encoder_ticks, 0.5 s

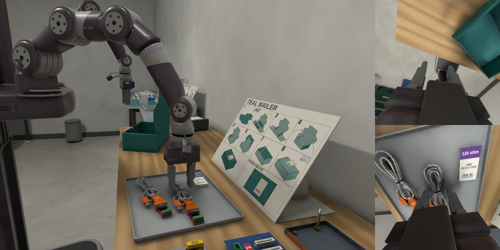R joints 41 56 22 70 -1 32 -123, 410 -497 40, -1 0 -100, 99 -13 -1, 46. L joints 7 22 18 110 0 29 -7, 412 231 194, 0 0 -100, -1 -100 0, 51. Torso joints 786. Base. Camera 149 -1034 355, 45 87 -22, 89 -45 3
2518,2686,2300,2844,2041,2415,645,46,2128,2297,2254,3303,2048,2383,1963,51,786,0,0,2048

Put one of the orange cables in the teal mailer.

2515,2715,2306,2827,2034,2390,653,9,2128,2297,2254,3303,2048,2383,1963,51,786,0,0,2048
